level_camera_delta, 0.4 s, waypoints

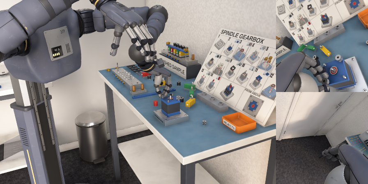R -25 192 729, 0 100 0, 87 0 -49, 96, tips 15 -12 123, 21 106 124, 4 106 125, -13 107 122, -28 104 102. L 77 466 1099, 0 100 0, -78 0 -63, 8, tips 14 -35 124, 23 -58 125, 6 -57 125, -10 -43 56, -22 -42 51. Base. Camera 575, -2 38 92, 100 5 0

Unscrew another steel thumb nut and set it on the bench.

R500500500 L501497501499540501505t500503500i500497499m500498500r500501500l500500500 B500500500
